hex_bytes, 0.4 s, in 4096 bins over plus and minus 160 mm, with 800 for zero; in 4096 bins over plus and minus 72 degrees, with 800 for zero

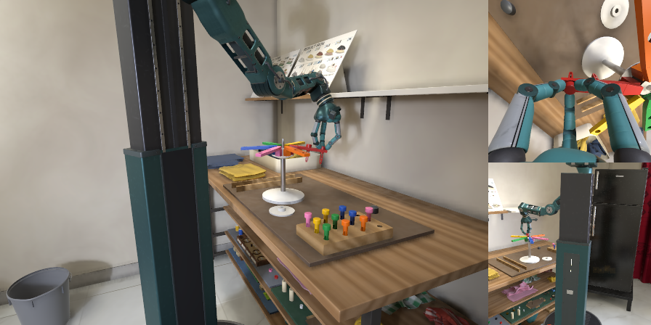R 297 177 1060, -10 99 0, -81 -8 58, 17, tips 0 -16 151, 15 9 151, -14 8 152. Base. Camera 401, -1 21 98, 100 3 0

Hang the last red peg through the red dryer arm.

80881279282F7E0801D688007C17FB82B81B7FD7C88287F9800800800
